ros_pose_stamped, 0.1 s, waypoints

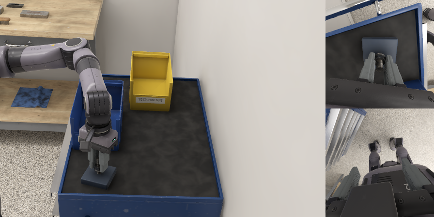R 274 50 245, 0 0 -100, 0 -100 0, 94. L 531 305 52, 1 -1 -100, -95 -31 0, 23. Camera 1236 -267 858, -54 63 -55, 73 68 7
right_pose: {position: {x: 0.2744, y: 0.0499, z: 0.2445}, orientation: {x: -1.000, y: 0.000, z: 0.000, w: 0.000}}
right_gripper: {position: 0.0940}
left_pose: {position: {x: 0.5305, y: 0.3052, z: 0.0521}, orientation: {x: 0.810, y: -0.586, z: 0.005, w: 0.002}}
left_gripper: {position: 0.0232}

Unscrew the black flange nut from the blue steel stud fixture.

right_pose: {position: {x: 0.2748, y: 0.0500, z: 0.2446}, orientation: {x: -1.000, y: 0.000, z: 0.000, w: 0.000}}
left_pose: {position: {x: 0.5302, y: 0.3053, z: 0.0487}, orientation: {x: 0.933, y: -0.360, z: 0.005, w: 0.001}}
left_gripper: {position: 0.0000}
